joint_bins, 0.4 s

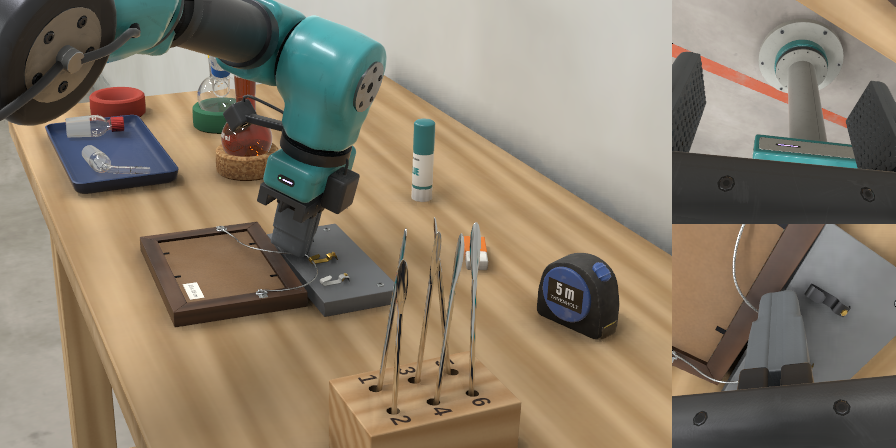R joints -17 68 50 -5 68 -91, 787 -12 884, -9 24 -97, 93 36 0, 0. L joints -12 33 80 -21 72 20, 674 236 1112, 0 0 -100, 0 -100 0, 94. Camera 141 -813 1349, 61 69 -40, 75 -66 1

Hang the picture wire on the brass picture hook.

128 128 128 128 128 128 35 128 128 128 128 128 128 255
